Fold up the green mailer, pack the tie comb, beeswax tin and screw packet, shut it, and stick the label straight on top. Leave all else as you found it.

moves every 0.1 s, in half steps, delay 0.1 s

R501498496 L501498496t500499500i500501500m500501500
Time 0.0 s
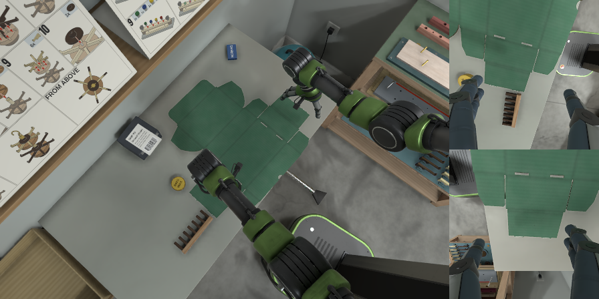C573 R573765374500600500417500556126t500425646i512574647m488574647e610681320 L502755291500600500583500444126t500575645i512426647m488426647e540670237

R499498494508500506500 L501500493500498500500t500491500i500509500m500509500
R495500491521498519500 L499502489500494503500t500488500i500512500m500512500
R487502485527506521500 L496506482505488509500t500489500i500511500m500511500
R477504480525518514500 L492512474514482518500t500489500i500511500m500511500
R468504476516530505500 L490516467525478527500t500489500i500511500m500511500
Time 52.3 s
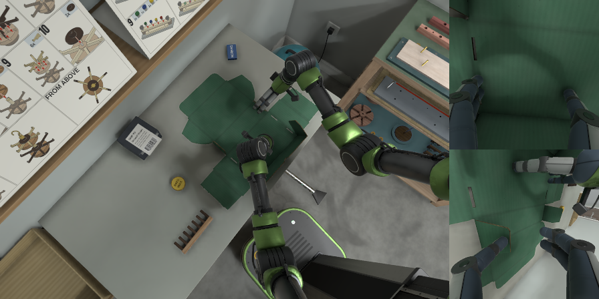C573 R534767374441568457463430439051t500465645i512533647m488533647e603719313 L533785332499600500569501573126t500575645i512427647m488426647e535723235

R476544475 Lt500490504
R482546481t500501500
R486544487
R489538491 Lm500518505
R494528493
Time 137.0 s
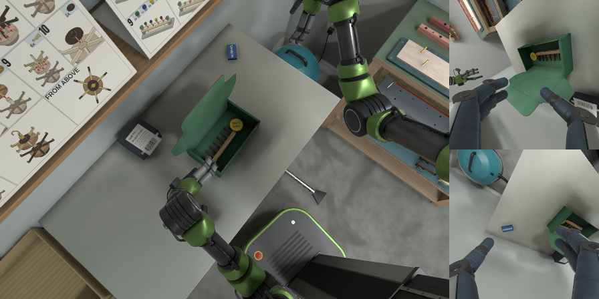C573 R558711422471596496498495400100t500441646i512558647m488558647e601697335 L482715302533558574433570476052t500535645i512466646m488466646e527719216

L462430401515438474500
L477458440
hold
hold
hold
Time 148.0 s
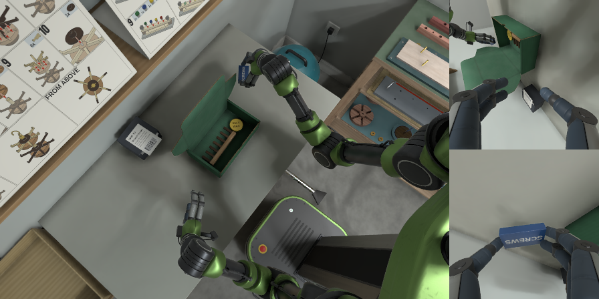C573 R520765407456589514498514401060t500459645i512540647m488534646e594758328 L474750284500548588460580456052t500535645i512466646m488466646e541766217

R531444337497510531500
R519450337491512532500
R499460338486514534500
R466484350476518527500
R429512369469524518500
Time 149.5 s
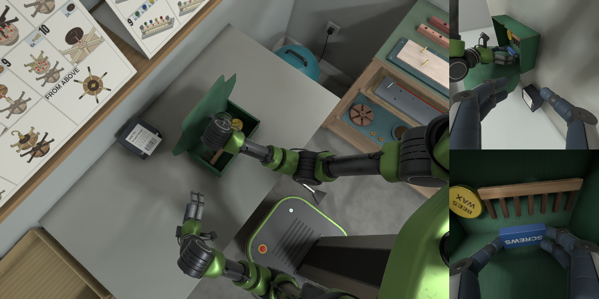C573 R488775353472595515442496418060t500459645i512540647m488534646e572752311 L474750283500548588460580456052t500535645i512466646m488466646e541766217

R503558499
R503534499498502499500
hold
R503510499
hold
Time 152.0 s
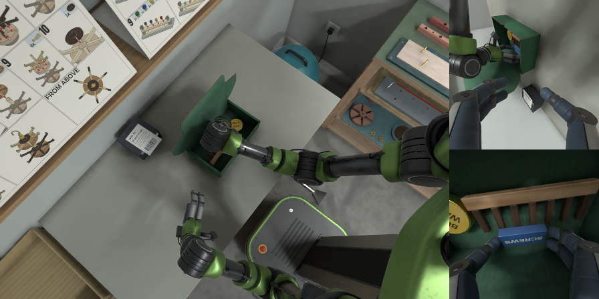C573 R488782353473595513440494420075t500453645i512545647m488544646e573753310 L474750283500548588460580456052t500535645i512466646m488466646e541766217

Rt500501500
hold
hold
hold
hold
R502500501501500498500
R502500504501498498500
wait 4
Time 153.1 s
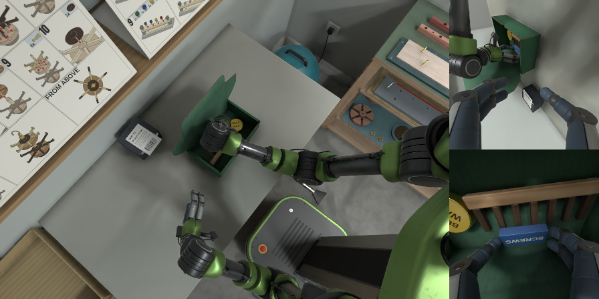C573 R488783353474596513441495419073t500454646i512545647m488545646e573753311 L474750284500548588460580456052t500535645i512466646m488466646e541766217

R503494499 L503494499
R501486498e497486501 L503486499e497488501
R501474498e497474501 L503474499e499474502
R501460498e497458501 L503460499e500458500
R503446499e497448501 L503446499e497448501
R503432499e496440502 L503432499e491442503
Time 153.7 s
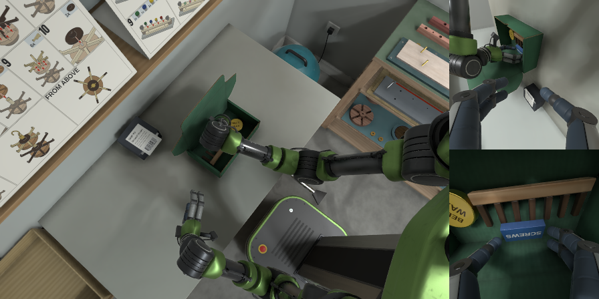C573 R488779353474596513441495419073t500454646i512545647m488545646e573750311 L474747283500548588460580456052t500535645i512466646m488466646e541763217

R503430499e496438502 L502430501e491440503
R502430501e496438502 L502430501e491438503
R502434501e497438501 L502434501e493440503
R502438501e497440501 L503438499e497440501
R503440499e497440501 L503440499e499440502
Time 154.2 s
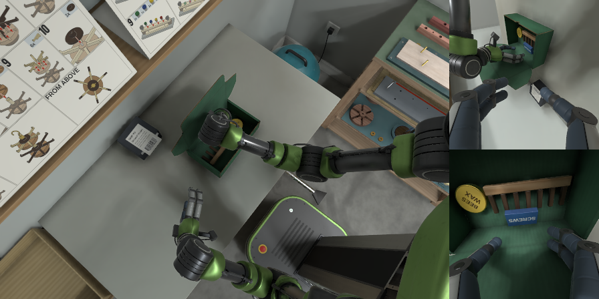C573 R488766353474596513441495419073t500454646i512545647m488545646e572739311 L474734284499548588460580456052t500535645i512466646m488466646e540752217

R503440499e500440500 L503440499e499440502
R503442499e500440500 L503440499e500440500
R503440499e500440500 L503440499e500440500
R503440499e499440502 L503438499e499440502
R503438499e497440501 L503438499e497440501
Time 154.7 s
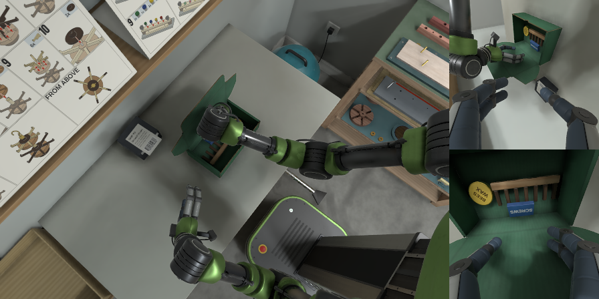C573 R488755353474596513441495419073t500454646i512545647m488545646e572727311 L474723283500548588460580456052t500535645i512466646m488466646e540741217

R503438499e497440501 L503438499e497440501
R503440499e497440501 L503440499e500440500
R503440499e497440501 L503440499e500440500
R503442499e500440500 L503442499e500440500
R503442499e500440500 L503442499e500440500
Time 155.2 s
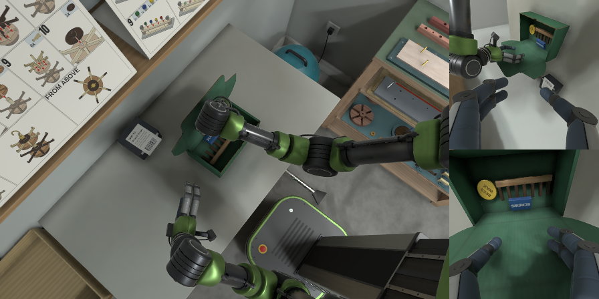C573 R488744353474596513441495419073t500454646i512545647m488545646e572716311 L474711283499548588460580456052t500535645i512466646m488466646e540730217

R503440499e499440502 L504442500e500440500
R503444499e500440500 L504444500e503442499
R503452499e500442500 L504452500e507442497
R503466499e500456500 L503466499e507456497
hold
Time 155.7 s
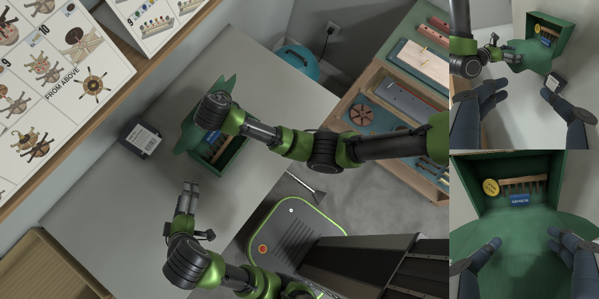C573 R488734353474596513441495419073t500454646i512545647m488545646e572705311 L474701284500548588460580456052t500535645i512466646m488466646e540719217

hold
hold
R502496501
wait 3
R534526522482496495500t500506500i500494500m500494500 L513506551505488482500t500495500i500505500m500505500
R563554543462492492500t500512500i500488500m500488500 L521516601510474466500
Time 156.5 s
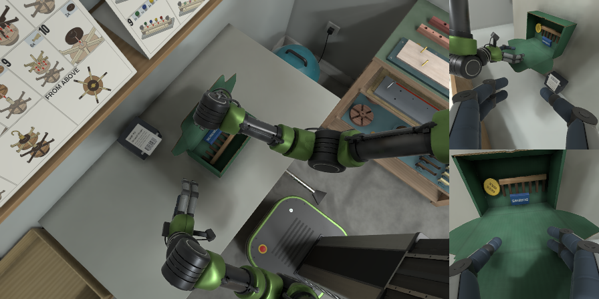C573 R488732353474596513441495419073t500454646i512545647m488545646e573702311 L474700283500548588460580456052t500535645i512466646m488466646e541716217

R592576564446488492500t500512500i500488500m500488500 L529524647510462452500i500505500m500505500
R606582575441488496500t500511500i500488500m500488500 L534528666508456446500t500496500i500505500m500505500
R612584577440488502500t500503499i500498500m500498500 L536528673504452446500t500498500i500502500m500502500
R615584573440490509500t500509498i500494499m500494499 L539528672500448445500t500492499i500506499m500506499
R615588564440492516500t500502500i500498500m500499500 L542528672496442447500t500498500i500502500m500502500
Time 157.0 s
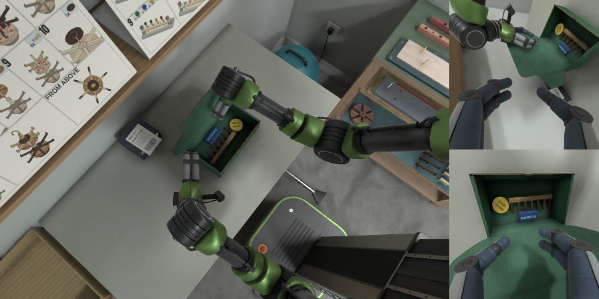C573 R502745363478596483446473421045t500468646i512531647m488531646e580704319 L478704307493544589493589455039t500529645i512473647m488472647e538715223

R614594556441498526500t500507499i500494499m500494499 L543526670489438450500t500493499i500506499m500506499
R610604544441504536500t500499501i500499501m500499501 L546526669485434453500t500502501i500499501m500499501
R599606530444510543500 L544524666480432457500
R572580518458512535500 L519528641483446468500
R542546505 L491528606487464480500m500499500
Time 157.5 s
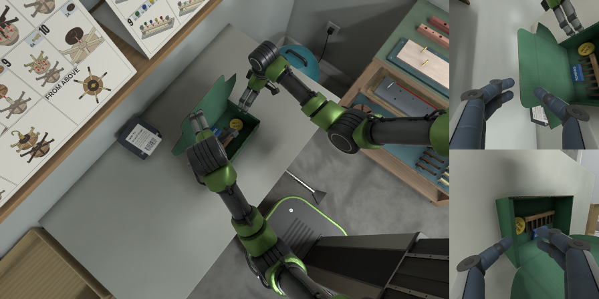C573 R523763373464577447455436438038t500472645i512528647m488528647e594707327 L484710340474555580539581457033t500525645i512475647m488475647e532710241

L479522563i500499500
L480512528
hold
hold
hold
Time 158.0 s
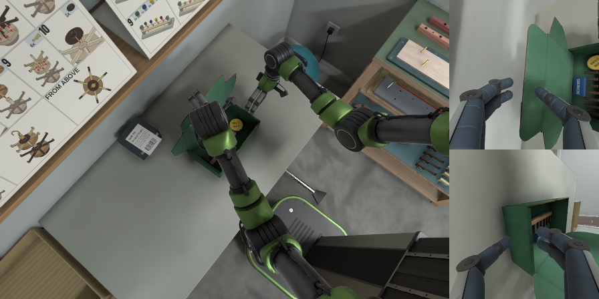C573 R528769373455567441459426447040t500471646i512529647m488528647e598708328 L483714354468562571553574460035t500527646i512474647m488474647e529705252

hold
hold
hold
L499500497
R498498496 L499500497
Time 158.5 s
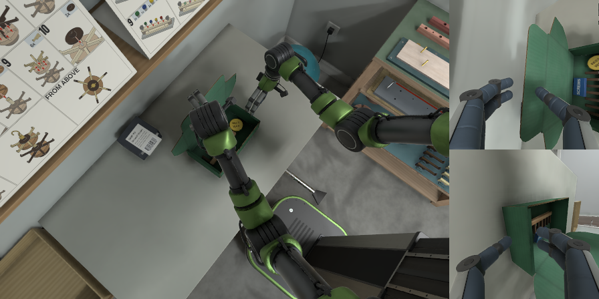C573 R528769374455567441459426447040t500471646i512529647m488528647e598708328 L483714354468562572553575460035t500527646i512474647m488474647e529704253

hold
hold
L501498498
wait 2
R502512497 L499512497t500495500i500506500m500505500
R502524497 L499524497
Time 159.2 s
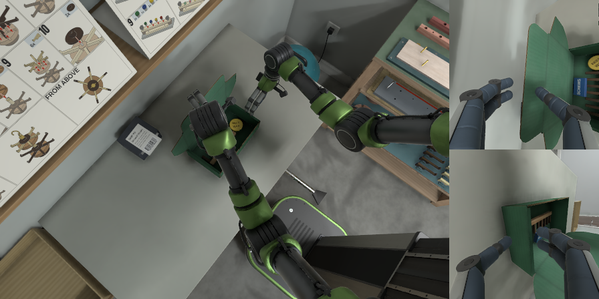C573 R527769373455567441459426447040t500471646i512529647m488528647e598708328 L483714354468562572553575460035t500527646i512474647m488474647e529704253

R502530497 L499536497t500495500i500506500m500505500
R502528497 L501538498t500495500i500506500m500505500
R501524498 L501530498t500495500i500506500m500505500
R502522497i500499499 L502518497t500495500i500501500m500505500
Lt500495500m500506500
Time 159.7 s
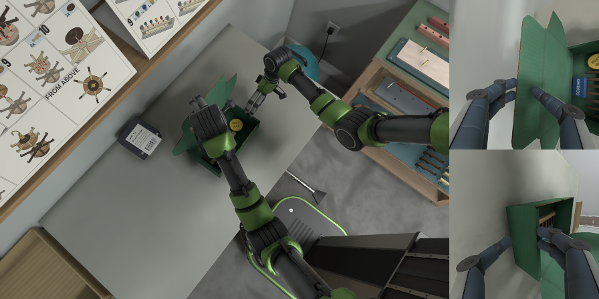C573 R527773373455567441459426447041t500471646i512530647m488530647e597708329 L482720354468562572553575460020t500519646i512482647m488482647e530705251

Ri500495499m500495499 Lt500495500m500506500
Ri500493499m500493499 Lt500495500i500500499m500506500
Ri500491499m500492499 Lt500495500m500506500
Ri500490499m500490499 Lt500497500m500506500
Ri500489499m500489499 Lt500500499m500506500
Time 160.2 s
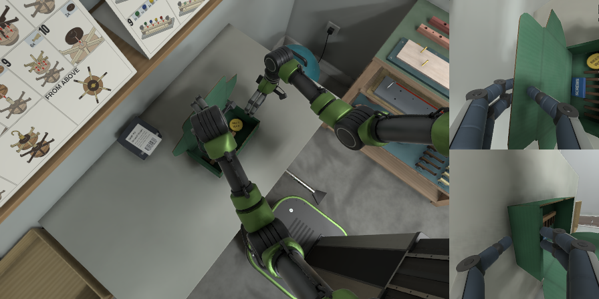C573 R528774374454566441460425447045t500471646i512534647m488534647e597707330 L483721354468562572553575460010t500512646i512481647m488490647e530706251

Ri500488499m500488499 Lt500492496i500506498m500505497
Ri500487499m500488499 Lt500482491i500514495m500512493
Ri500486499m500487499 Lt500473485i500521492m500519489
Ri500485499m500486499 Lt500474484i500521491m500521488
Ri500485498m500486498 Lt500476486
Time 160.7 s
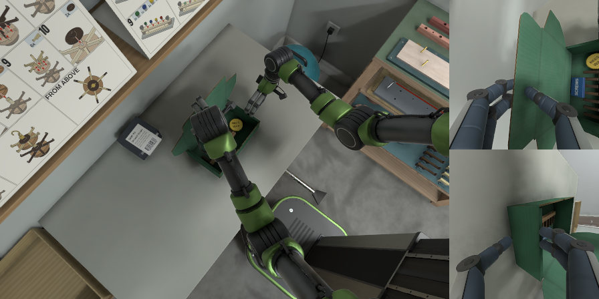C573 R528774374454566441460425447044t500471646i512533647m488532647e597707330 L483721354468562571553574459002t500508644i512485646m488493646e530706251

Ri500484498m500485498 Lt500478487m500521488
Ri500483497m500485498 L500498496504500505500t500479488
Rm500484498 L508500491510500514500m500522487
Ri500483497 L515502484516500522500
Ri500482497m500484497 L522504481520500527500
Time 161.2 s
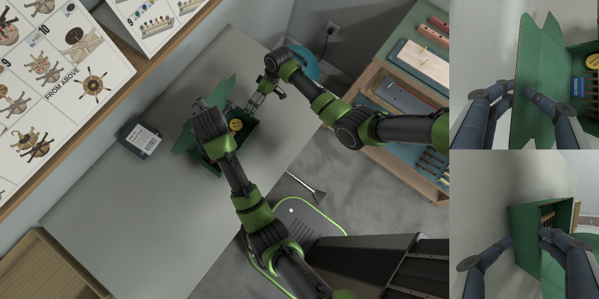C573 R527774374454566441460425447042t500471646i512531647m488531647e597707330 L483721354467561572553575460000t500506642i512485645m488493646e530706250

Rm500484497 L523508479523500531500
Ri500482496m500483497 L523512479525500535500
Ri500482496 L523516479528500537500
Ri500482496m500483497 L524520477531500541500
Ri500482496 L523524479531500541500t500480489i500520491m500523487
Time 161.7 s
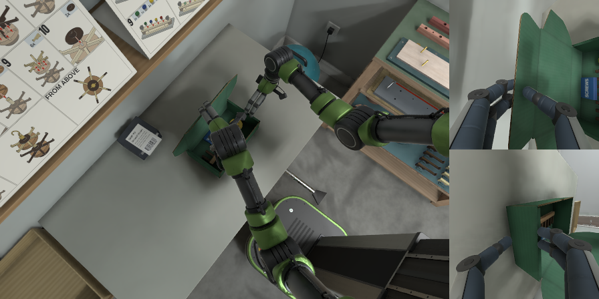C573 R527773374454566441460425447041t500471646i512530647m488530647e597707330 L487722351458544579538588471000t500506642i512485646m488493646e539712238

Ri500481496m500483496 L523530479531500541500
R502516497 L519538481531500541500
L515548484531500541500
L509560489529500540500t500482490m500524486
L500570496526498538500
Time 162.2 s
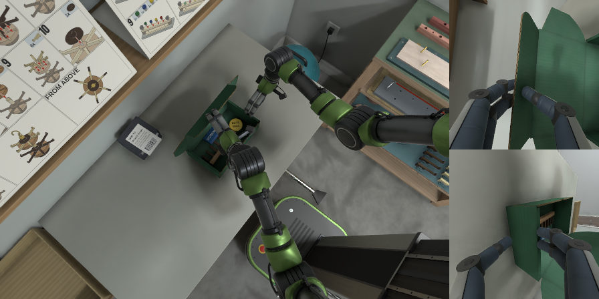C573 R527773373454566441461425447040t500471646i512529647m488529647e597707330 L491726348450515585513599490000t500505642i512486645m488493646e547715223

Rm500483496 L490578505523500534500
Ri500481495 L477578514520500527500
L475566517516500520500t500483491i500514494m500526485
L481546511509500513500
L490530505t500481489i500510495m500528484
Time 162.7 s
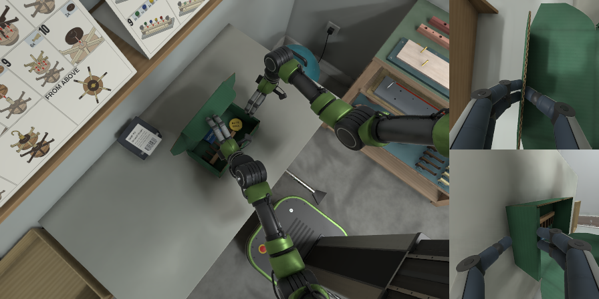C573 R527773373454566441460425447040t500471646i512529646m488528646e597707330 L489737349449490585491599507000t500505643i512491643m488491646e548716220

hold
Ri500481496
hold
Li500508496
R503498499504498498500t500505500i500495499m500495499 L500508496496500495500t500490495i500504498m500515493
R501464503506496502500i500498500m500499500 L505500492494500491500t500501500i500501500m500501500
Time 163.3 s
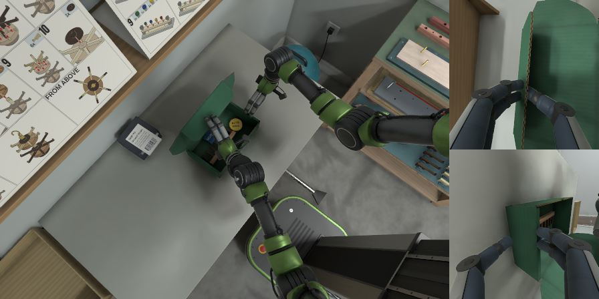C573 R527773373454566441460425447040t500471646i512529646m488528646e597707330 L488739350450486585487599509000t500506644i512492643m488490646e548716221

R496436517513486513500t500505500i500499500 L512492489493500488500t500502500i500499500m500499500
R489418536526474531500i500498500m500498500 L517482485491500487500t500503500i500498500m500498500
R487416551539462544500t500506498i500495499m500495499 L522474481491500487500t500503500i500497500m500498500
R486422560546456551500t500502500i500497500m500497500 L523466479488500485500t500510500i500492500m500493499
R486426567553454551500i500496500m500496500 L523460479486500481500t500510501i500489501m500492499
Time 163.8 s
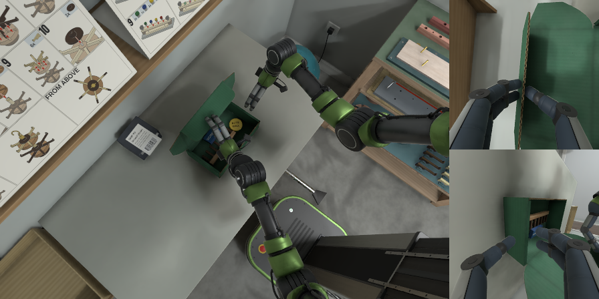C573 R526764378452567443475427436031t500478645i512526646m488526646e599708328 L490737348449492585493600505005t500509644i512487644m488486647e549716218

R485428571559456549500i500496501m500496501 L521450482483500478500t500508501i500489501m500493499
R481430571562458547500t500502500i500499500m500499500 L525444480483500478500t500505501i500491502m500498500
R478430564566458545500t500512496i500491498m500492498 L532442476485502479500
R472428555568458541500t500499500i500498500m500498500 L535448463486506489500i500501501
R465426544571460538500t500496501 L532454449484512499500i500506500
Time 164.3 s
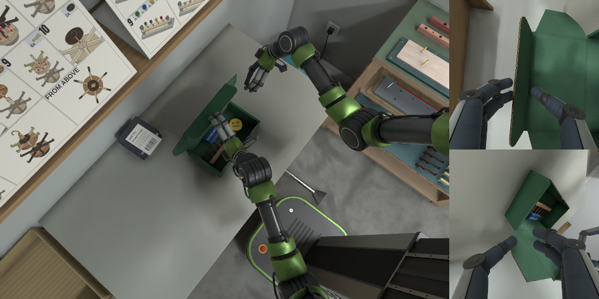C573 R522750391446570453517454413021t500482645i512521646m488521646e601709329 L494729345448507585506600495027t500520645i512473647m488479646e549716216

R466436531560466532500t500494502 L518466435482524517500i500507499
R476456515 L495480423477538535500
R487478506521490511500 L472494418472550551500i500503500
L453502418468554560500
L441506422468556565500
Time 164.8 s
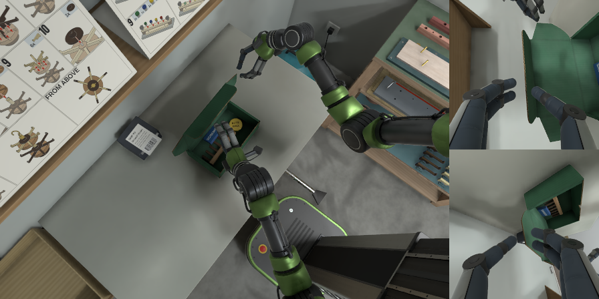C573 R517740398441573466541491409023t500479646i512520647m488520647e602709328 L497723334462514591493598482024t500521645i512479646m488479646e553716208

L434512429466554568500
L425516435463554569500
L420522444461552568500
L414528449460552567500
L409532456460552567500
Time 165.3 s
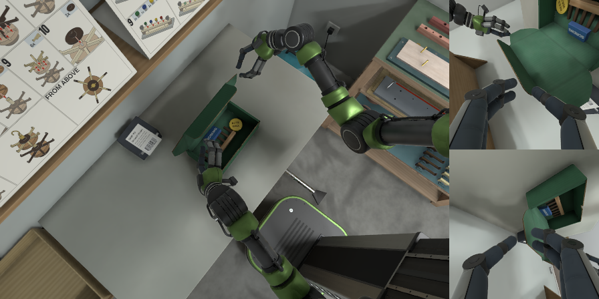C573 R517740398440573467541493409023t500479646i512520647m488520647e603710327 L485725321488525596445579473024t500521645i512480647m488479646e555716207

L408536462458554566500
L409538472456556565500
L412538482456558562500
L419538493455558559500
L426536505456562557500
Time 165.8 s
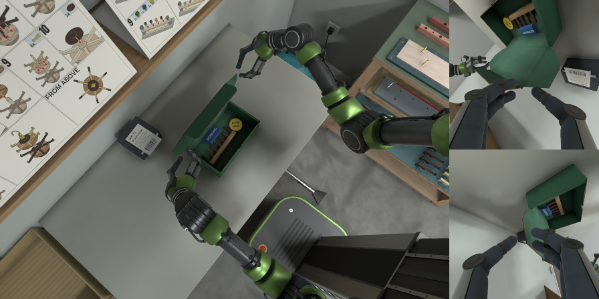C573 R517740398440573467541493409023t500479646i512520647m488520647e603710327 L468732315506549587411542483024t500521645i512480647m488479646e546716216

L434536517458564554500
L450528523466556545500
L469518516478538531500
L486508507
hold
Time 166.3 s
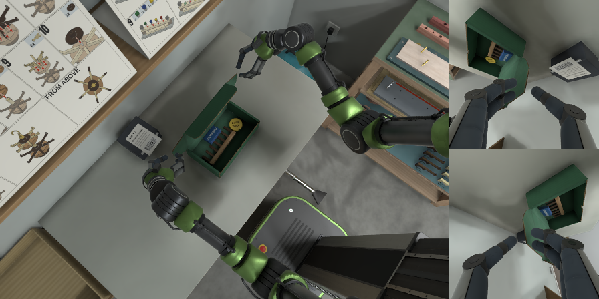C573 R516740398440573467541493409023t500479646i512520647m488520647e603710327 L456739317516572568401510513024t500521645i512480647m488479646e533713226

hold
hold
hold
R487502482t500501500i500499500m500499500 L512504515t500496500i500505500m500504500
R474506467t500508497i500494498m500494498 L523508531
